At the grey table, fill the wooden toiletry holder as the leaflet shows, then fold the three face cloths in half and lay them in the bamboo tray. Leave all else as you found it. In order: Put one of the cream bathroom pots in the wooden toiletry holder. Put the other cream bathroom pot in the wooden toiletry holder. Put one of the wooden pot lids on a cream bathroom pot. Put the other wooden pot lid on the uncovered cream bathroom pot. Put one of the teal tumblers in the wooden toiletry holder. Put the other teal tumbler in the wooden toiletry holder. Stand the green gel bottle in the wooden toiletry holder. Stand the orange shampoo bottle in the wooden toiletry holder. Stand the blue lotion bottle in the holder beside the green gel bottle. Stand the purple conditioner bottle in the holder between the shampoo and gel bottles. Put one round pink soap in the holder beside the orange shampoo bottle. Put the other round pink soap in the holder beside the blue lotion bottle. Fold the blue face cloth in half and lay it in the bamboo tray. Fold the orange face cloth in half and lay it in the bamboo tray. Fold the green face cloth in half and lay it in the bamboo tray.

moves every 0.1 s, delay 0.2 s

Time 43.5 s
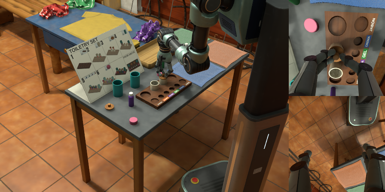C537 R687731668500600500408500462126t500425646i512574647m488574647e745636628 L533762647500600500574500433015t500517645i512486646m488484646e562697573

Li500498500m500494500
hold
Lm500498500
hold
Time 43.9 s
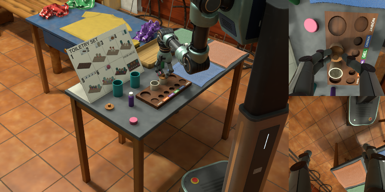C537 R687731668500600500408500462126t500425646i512574647m488574647e745636628 L533762647500600500574500433026t500521645i512479646m488476646e562697573

Lm500501500
Lm500503500
L500499498
L500495498
L499489499
L499483499
L498480498
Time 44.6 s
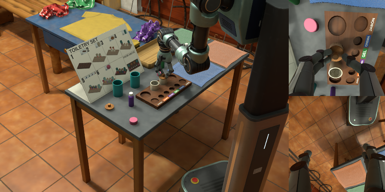C537 R687731668500600500408500462126t500425646i512574647m488574647e745636628 L533760647500600500574500433025t500521645i512479646m488479646e562697573

L494481494
L488482490
L481487486
L477494484
